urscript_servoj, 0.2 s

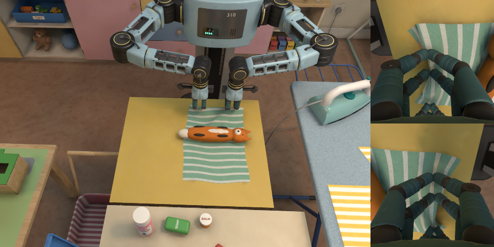R joints 88 36 -93 117 86 -87 -98, 383 -77 830, 0 0 -100, -100 0 0, 0, tips 18 -5 130, 19 8 130, -19 11 130, -19 -2 130. L joints 95 31 -101 115 -90 81 84, 383 59 830, 0 1 -100, 100 0 0, 0, tips 19 -2 130, 19 -12 131, -19 -11 131, -19 4 131. Torso joints 594. Base. Camera 1173 -94 1795, -58 -3 -81, -5 100 0
servoj([1.5291, 0.6232, -1.6277, 2.0466, 1.5039, -1.5151, -1.7119]) # right
rq_move(255) # right
set_thumb([0.018, -0.005, 0.130]) # right
set_index([0.019, 0.008, 0.130]) # right
set_middle([-0.019, 0.011, 0.130]) # right
set_ring([-0.019, -0.002, 0.130]) # right
servoj([1.6598, 0.5417, -1.7544, 2.0111, -1.5660, 1.4193, 1.4616]) # left
rq_move(255) # left
set_thumb([0.019, -0.002, 0.130]) # left
set_index([0.019, -0.012, 0.131]) # left
set_middle([-0.019, -0.011, 0.131]) # left
set_ring([-0.019, 0.004, 0.131]) # left
set_torso([0.594])
set_base([0.000, 0.000, 0.0000])

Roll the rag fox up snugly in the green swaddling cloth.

servoj([1.5188, 0.6315, -1.6362, 2.0652, 1.4899, -1.5072, -1.6830]) # right
rq_move(228) # right
set_thumb([0.018, -0.018, 0.131]) # right
set_index([0.019, 0.018, 0.131]) # right
set_middle([-0.019, 0.017, 0.130]) # right
set_ring([-0.019, -0.014, 0.131]) # right
servoj([1.6426, 0.5390, -1.7708, 2.0170, -1.5908, 1.4027, 1.4727]) # left
set_thumb([0.019, -0.015, 0.122]) # left
set_index([0.019, 0.011, 0.119]) # left
set_middle([-0.019, 0.013, 0.118]) # left
set_ring([-0.019, -0.019, 0.117]) # left
set_base([0.000, 0.000, 0.0003])
